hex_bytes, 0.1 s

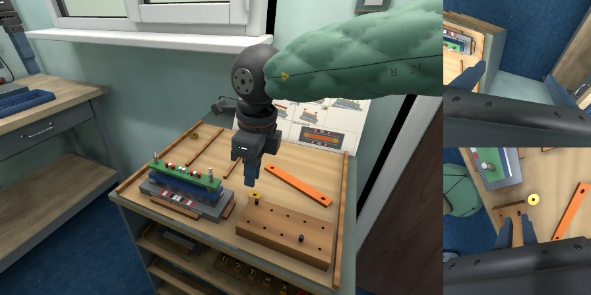R 54 311 346, -1 100 0, 45 0 89, 17. L -430 105 472, 0 100 0, -93 0 37, 110. Base. Camera 431, -2 56 83, 100 3 0

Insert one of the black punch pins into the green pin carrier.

7E780388C800800800D847F87FE804800800800000800800800
